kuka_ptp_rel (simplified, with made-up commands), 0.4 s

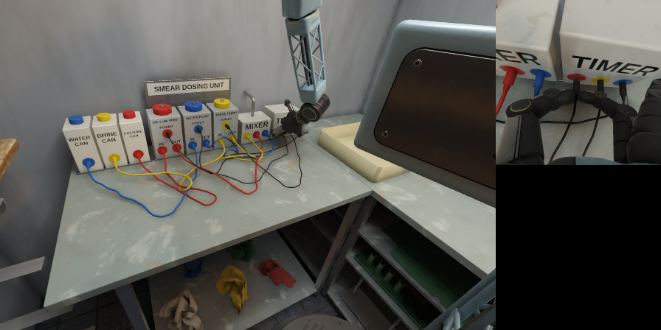R joints 13 83 -27 96 -23 -46 119, 720 -416 851, 65 -25 -72, -25 -96 11, 4, tips 0 -19 159, 30 124 157, 0 9 161, -30 126 156. Torso joints 798. Camera 119 391 1332, 59 -58 -56, -67 -74 7

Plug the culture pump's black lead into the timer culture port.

PTP_REL {A1 0.14, A2 -0.14, A3 0.12, A4 -0.50, A5 -0.30, A6 0.58, A7 0.16}
GRIP(0.0)
